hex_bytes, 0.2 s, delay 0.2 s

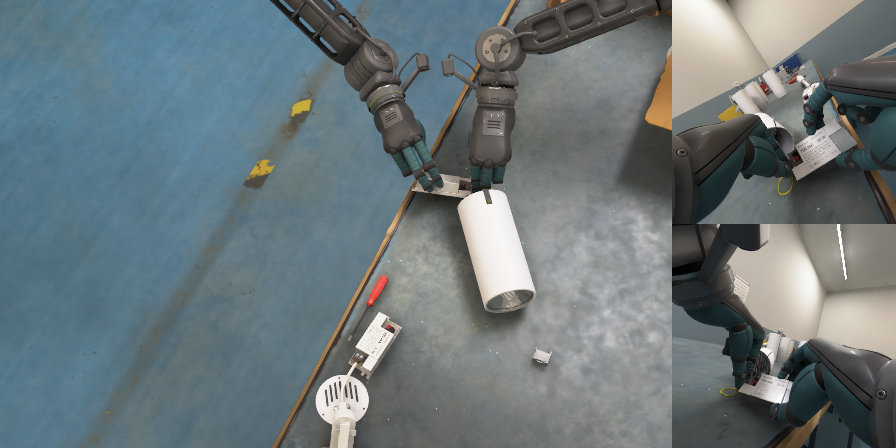R 60 1318 823, 44 67 -59, -3 -65 -76, 34, tips 15 22 124, 23 71 125, 5 71 125, -10 43 56. L 132 1324 807, -7 95 -29, 11 30 95, 0, tips 13 -43 125, 17 -51 125, 6 -45 63, -10 -43 56. Base. Camera 1352, -7 87 49, 100 8 0

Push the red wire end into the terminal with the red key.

800800800800800800CD380080080080080080080080080080080080081A8037FE800800800FFF81978A7BC81A8667B5800800800800800800800800800
